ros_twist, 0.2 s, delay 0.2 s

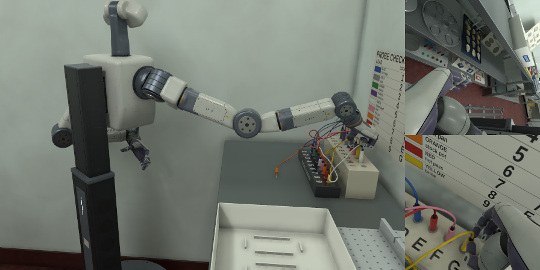R 581 -747 149, 21 18 -96, 75 -66 4, 1, tips 18 34 106, 19 57 108, 7 43 68, -10 41 59, -22 40 55. L 98 28 14, -83 -56 -4, -51 73 45, 96, tips 15 12 123, 21 -106 124, 4 -106 125, -13 -107 122, -28 -104 102. Base. Camera -656 -1246 591, 64 70 -31, 74 -67 1

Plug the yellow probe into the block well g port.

right_twist: {linear: {x: 0.002, y: 0.002, z: -0.003}, angular: {x: 0.00, y: 0.00, z: 0.00}}
right_gripper: {position: 0.000}
right_thumb: {thumb_x: 0.000, thumb_y: 0.006, thumb_z: -0.001}
right_index: {index_x: -0.001, index_y: -0.004, index_z: -0.005}
right_middle: {middle_x: 0.000, middle_y: 0.000, middle_z: 0.000}
right_ring: {ring_x: 0.000, ring_y: 0.000, ring_z: 0.000}
right_little: {little_x: 0.004, little_y: 0.000, little_z: -0.005}
left_twist: {linear: {x: 0.000, y: 0.000, z: 0.000}, angular: {x: 0.00, y: 0.00, z: 0.00}}
left_gripper: {position: 0.096}
left_thumb: {thumb_x: 0.000, thumb_y: 0.000, thumb_z: 0.000}
left_index: {index_x: 0.000, index_y: 0.000, index_z: 0.000}
left_middle: {middle_x: 0.000, middle_y: 0.000, middle_z: 0.000}
left_ring: {ring_x: 0.000, ring_y: 0.000, ring_z: 0.000}
left_little: {little_x: 0.000, little_y: 0.000, little_z: 0.000}
cmd_vel: {linear: {x: 0.000, y: 0.000}, angular: {z: 0.00}}
